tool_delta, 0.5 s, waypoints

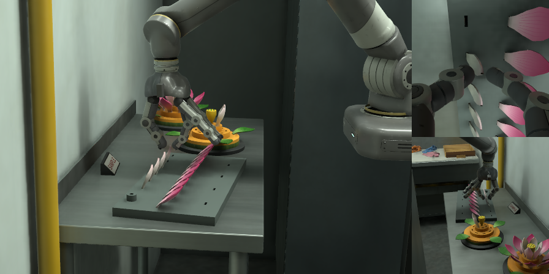R -81 435 1657, 5 100 -2, 97 -5 -24, 13, tips 0 -19 176, 30 119 162, 0 17 179, -30 125 157. Base. Camera 527, 1 25 97, 100 -2 0

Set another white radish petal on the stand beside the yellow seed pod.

R500500511500500500487t500509500i500506495m500490499r500500500 B500500500
